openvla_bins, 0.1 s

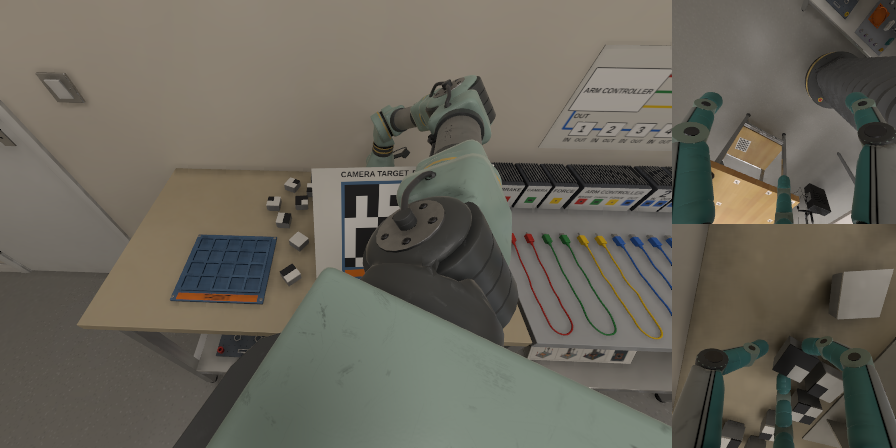R 135 -115 926, 0 64 77, -7 76 -64, 44, tips 0 -29 147, 28 16 147, -26 15 147. L -474 365 37, 0 64 77, 48 -68 56, 142, tips 0 82 147, 71 -41 147, -71 -41 147. Base. Head -62 50. Camera 671, 0 -64 -77

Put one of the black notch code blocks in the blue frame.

128 125 124 128 128 128 48 128 129 128 127 128 128 129 127 128 128 128 128 128 128 128 255 128 128 128 128 128 128 128 128 128 128 128 128 128 128
